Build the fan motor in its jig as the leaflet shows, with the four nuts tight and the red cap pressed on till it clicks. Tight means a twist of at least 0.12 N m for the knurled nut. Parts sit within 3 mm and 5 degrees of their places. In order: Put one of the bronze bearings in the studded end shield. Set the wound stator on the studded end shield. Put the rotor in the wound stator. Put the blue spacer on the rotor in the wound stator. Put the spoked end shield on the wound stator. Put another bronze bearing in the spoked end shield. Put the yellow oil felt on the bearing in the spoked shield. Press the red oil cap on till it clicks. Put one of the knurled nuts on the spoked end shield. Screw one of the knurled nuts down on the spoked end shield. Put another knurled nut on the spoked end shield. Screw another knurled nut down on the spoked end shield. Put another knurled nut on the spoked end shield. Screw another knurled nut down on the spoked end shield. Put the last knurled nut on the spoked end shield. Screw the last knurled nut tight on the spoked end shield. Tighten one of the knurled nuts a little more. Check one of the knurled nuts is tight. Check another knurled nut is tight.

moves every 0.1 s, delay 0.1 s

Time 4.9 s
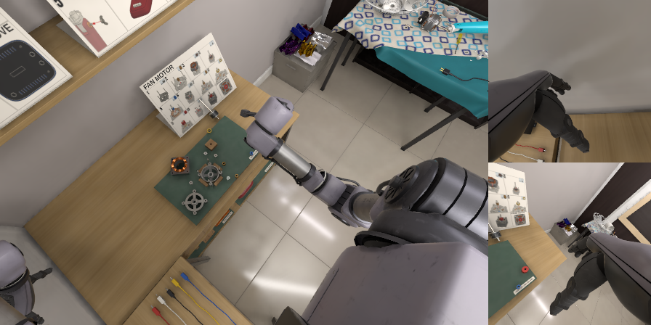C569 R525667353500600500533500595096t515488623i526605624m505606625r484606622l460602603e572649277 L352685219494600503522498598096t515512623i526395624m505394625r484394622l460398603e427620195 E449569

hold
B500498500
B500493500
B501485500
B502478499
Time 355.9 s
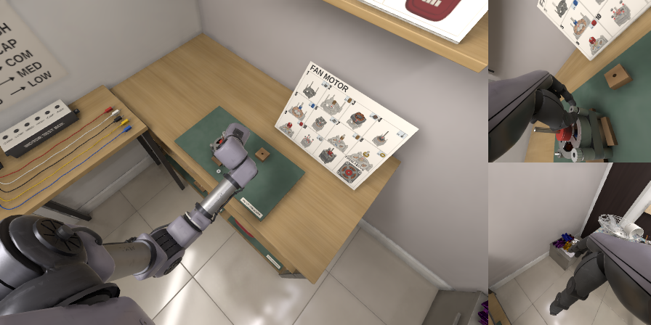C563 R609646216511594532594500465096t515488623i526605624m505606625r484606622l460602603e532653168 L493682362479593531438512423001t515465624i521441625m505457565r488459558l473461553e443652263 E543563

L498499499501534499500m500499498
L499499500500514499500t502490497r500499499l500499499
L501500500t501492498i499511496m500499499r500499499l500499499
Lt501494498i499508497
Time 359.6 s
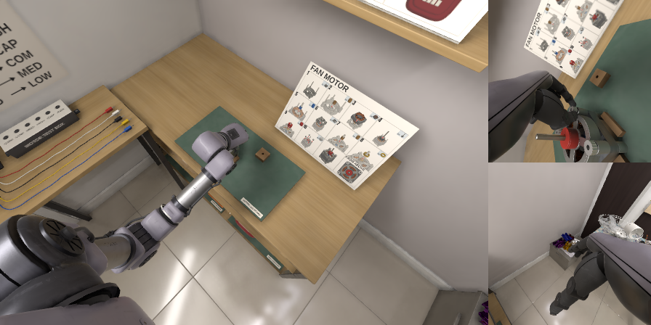C563 R609646216512594532594500465096t515488623i526605624m505606625r484606622l460602603e531653168 L494682361490593537418513445001t515465624i521443625m505455563r488458556l472460551e432651267 E543563

Lt500498499i500503499m500501503r500501503l500501502
Lt500498499i500502499m500501501r500500501l500500501
L499500501500501500500t500499500i500501500m500500498r500500499l500500499
Lt500499500i500501500
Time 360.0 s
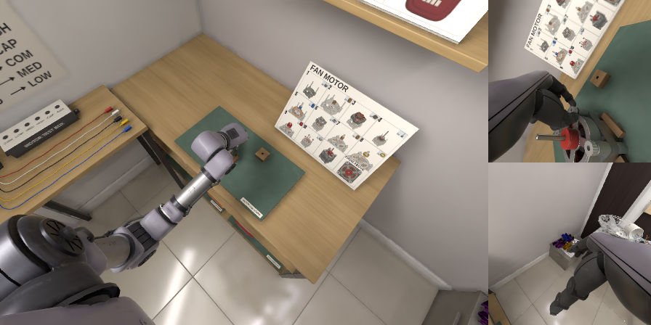C563 R609646216512594532594500465096t515488623i526605624m505606625r484606622l460602603e531653168 L493682362490593537417513445004t515467624i522441626m505456565r488458558l472461552e432651267 E543563

L500500501500500500500t500499500i500501500
L501501501500487500500t500500499i500501499
L501501502500467500500t500501499i500500499
L503501501500453500500t500505500i500497499m500500501
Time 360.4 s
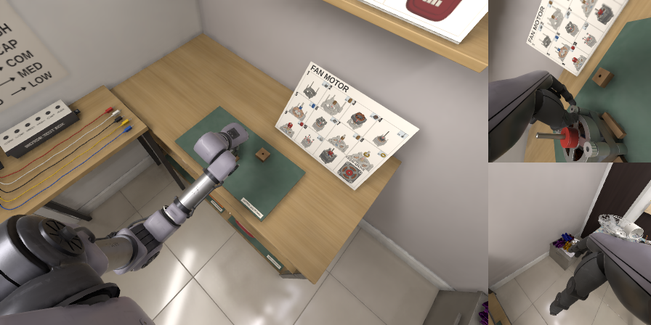C563 R609646216512594532594500465096t515488623i526605624m505606625r484606622l460602603e531653168 L493682362482593533432513428005t515467624i522439626m505455563r488458557l472461551e440652264 E543563

L503500501500448500500t500506500i500496499m500501505r500501504l500501504
L502500501500447501500m500500506r500501505
L502500502500445501500i500498500m500500506r500501506l500501505
L503499503500444501500t500500501m500500506r500501505l500501504
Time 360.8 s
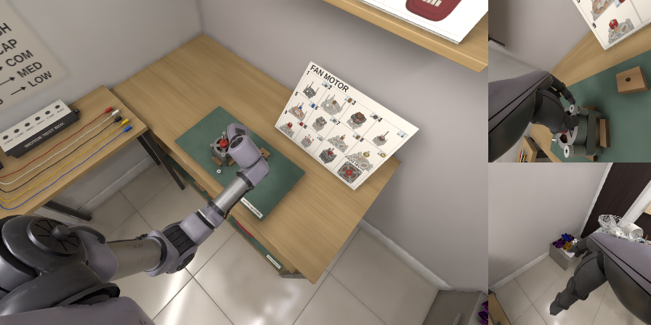C563 R609646216512594532594500465096t515488623i526605624m505606625r484606622l460602603e531653168 L493682362466593513494512401012t515473624i522436625m505456568r489459561l473462555e457650265 E543563

L502499503500446501500i500500501r500501504l500501504
L500499503500446501500t500499500m500500503
L499499503500447501500
L499498502499455501500t500496500i500502500m500500501
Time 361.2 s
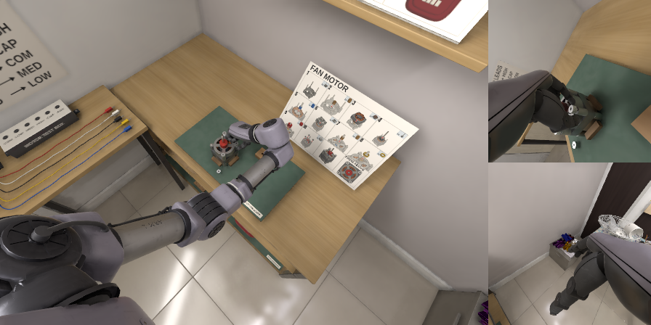C563 R609646216512594532594500465096t515488623i526605624m505606625r484606622l460602603e531653168 L494682362468593482575513435011t515472624i522436626m505456574r489460566l473463559e481633288 E543563

L498498500499477501500t500495500i500505500
Lt500495500
L499502498499501500500t500496499i499505499
L501501500500510500500t501491497i499509497m500500498r500499498l500499498
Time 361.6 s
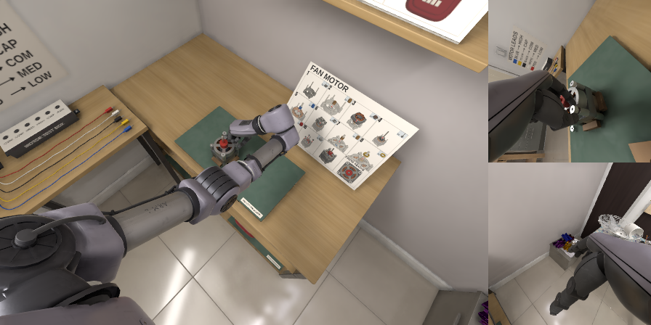C563 R609646215512594532594500465096t515488623i526605624m505606625r484606622l460602603e531653168 L493682361472593475586513451004t515467624i522440626m505456574r489460566l473463559e484626294 E543563

L502501500500530500500t502486495i499515494m500500497r500500497l500500497
L501501497500547500500t502485495m500500497r500500497
L499500495500552500500t502485495i499513494m500500497r500500497l500500498
L498500496500554500500i499514494m500500497r500500497l500500498
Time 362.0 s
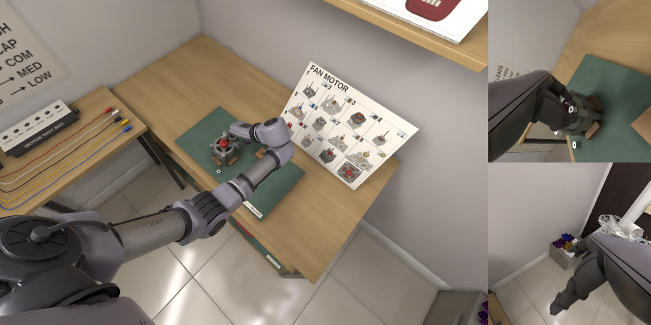C563 R609646216512594532594500465096t515488623i526605624m505606625r484606622l460602603e531653168 L494682362464593491552512416002t514466624i521442625m505456571r489460563l473463557e477637283 E543563

L498500496501554500500m500500497r500500497l500500498
L497500497501554500500m500500497r500499497l500500498
L496500498501554500500t503486495m500500497r500499497l500499498
L496500498501553500500
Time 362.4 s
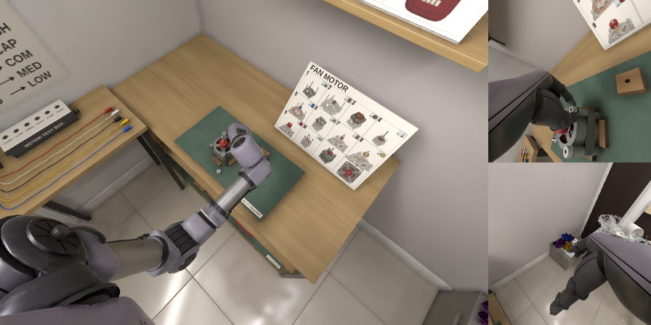C563 R609646216511594532594500465096t515488623i526605624m505606625r484606622l460602603e531653168 L494682362468593520475512404001t514465623i521442625m505456567r488459559l473462554e459650265 E543563

L496499499501552499500m500500497r500499498l500499498
L497499500500546499500
L498499501500526499500
L499499501500508499500m500499498r500499499l500499499
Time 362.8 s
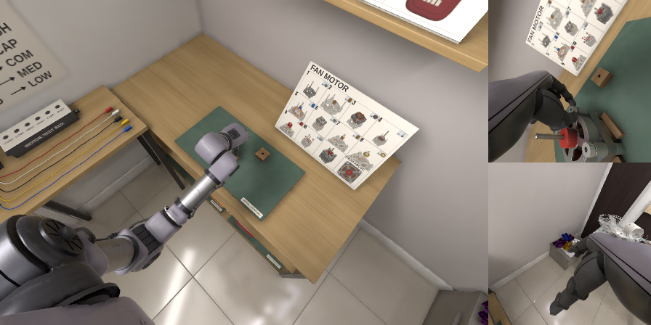C563 R609646216511594532594500465096t515488623i526605624m505606625r484606622l460602603e532653168 L494682361489592537418513444001t515465623i521442625m505456564r488458556l473461552e433651266 E543563

hold
Lt502487496i499513495l500499499
Lt502492498i499509497l500499499
Lt502494499i500507498
L500499501500501500500t501497499i500503499
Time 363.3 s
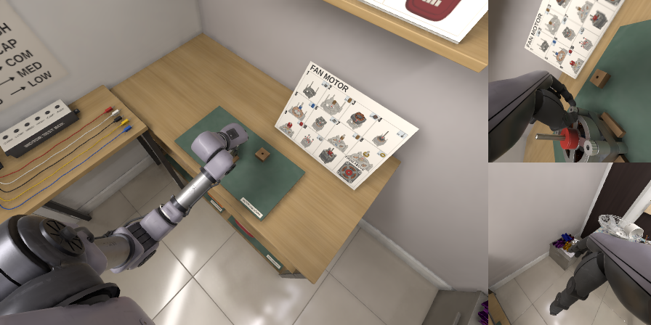C563 R609646216512594532594500465096t515488623i526605624m505606625r484606622l460602603e531653168 L493682361490592537418513445003t515466624i521441625m505455562r488457556l472460550e432651267 E543563

L500500501t500499500i500500499l500501501
Lt500500499i500499500
L500500501500499500500
L501500501499484500500t500500499i500499500
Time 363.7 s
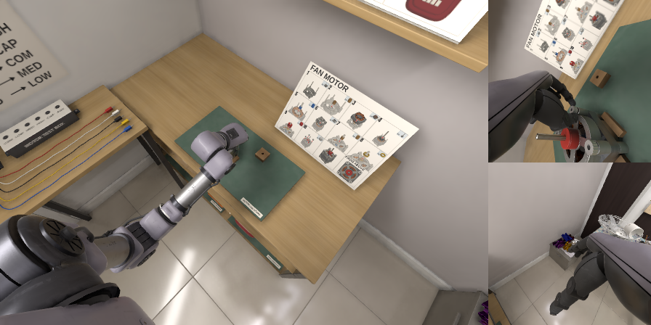C563 R609646216512594532594500465096t515488623i526605624m505606625r484606622l460602603e531653168 L493682362490592537417513445005t515467624i522440625m505455562r488457556l472461551e432651267 E543563

L502500501499463500500t500501500i500499500
L503501500500451500500i500499499
L503501501501447501500
L503500502500446501500
